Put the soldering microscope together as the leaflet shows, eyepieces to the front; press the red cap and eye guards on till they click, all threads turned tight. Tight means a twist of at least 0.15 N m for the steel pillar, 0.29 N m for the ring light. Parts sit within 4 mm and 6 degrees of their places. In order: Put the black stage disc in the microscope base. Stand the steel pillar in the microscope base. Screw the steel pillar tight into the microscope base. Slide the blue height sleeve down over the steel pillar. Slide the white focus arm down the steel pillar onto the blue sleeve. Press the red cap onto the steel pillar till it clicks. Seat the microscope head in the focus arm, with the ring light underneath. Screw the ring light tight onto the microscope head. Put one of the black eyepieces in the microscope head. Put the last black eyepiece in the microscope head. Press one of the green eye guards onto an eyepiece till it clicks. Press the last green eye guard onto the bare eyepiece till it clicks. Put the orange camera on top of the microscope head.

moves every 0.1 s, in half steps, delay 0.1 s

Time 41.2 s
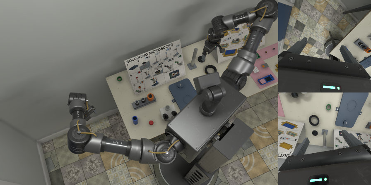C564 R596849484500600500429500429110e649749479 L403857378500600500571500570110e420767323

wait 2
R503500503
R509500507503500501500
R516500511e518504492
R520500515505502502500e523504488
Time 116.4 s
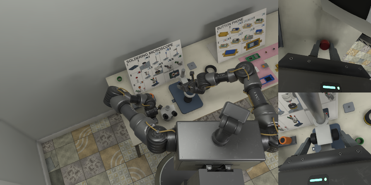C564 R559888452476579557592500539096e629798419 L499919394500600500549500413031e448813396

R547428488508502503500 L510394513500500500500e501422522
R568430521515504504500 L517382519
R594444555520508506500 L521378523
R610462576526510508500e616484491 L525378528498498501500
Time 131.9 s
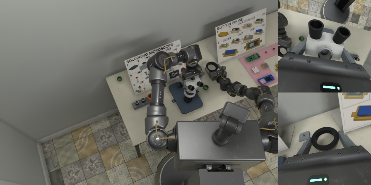C564 R614910497477539589597500525085e660837402 L566859436512595470407500462098e511769419

L499504498
L499504498
L500504500
L499506498
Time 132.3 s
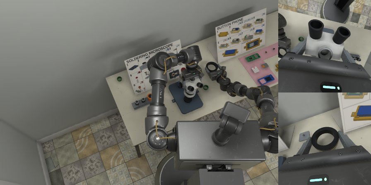C564 R614910497477539589597500525085e660837402 L566862435512595470407500463098e512770420

L499504498
L499506498
L500504500
L499506498
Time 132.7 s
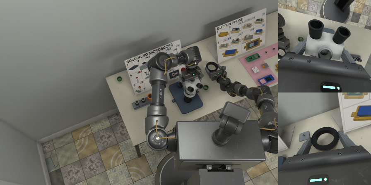C564 R614910497477539589597500525085e660837402 L566864435512595470407500463098e512772420

L499504498
L499506498
L500504500
L500504500
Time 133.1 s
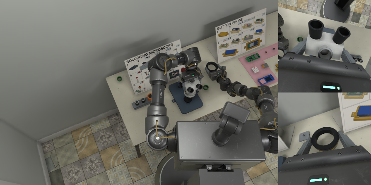C564 R614910497477539589597500525085e660837402 L566867436512595470407500463098e512774420

L499504498
L499506498
L499506498
L499504498
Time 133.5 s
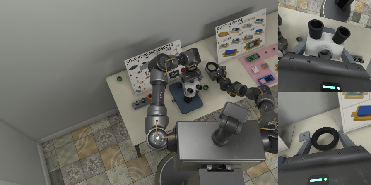C564 R614910497477539589597500525085e660837402 L566869436512595470407500463098e513775420

L499504498
L500506500
R499498498 L500508500
R500500500 L500494500
